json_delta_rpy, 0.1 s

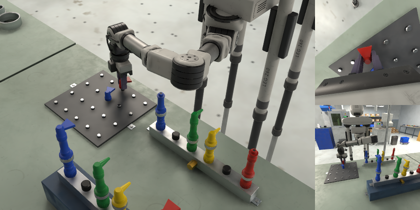R 522 -240 29, 1 1 -100, 36 93 1, 24. Base. Camera 1262 645 966, -54 -51 -67, -69 73 0

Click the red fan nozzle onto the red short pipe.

{"arm": {"position": {"x": 0.7, "y": 7.3, "z": 17.9}, "rotation": {"roll": 0.0, "pitch": 0.0, "yaw": 0.7}, "grip": 0.00}}
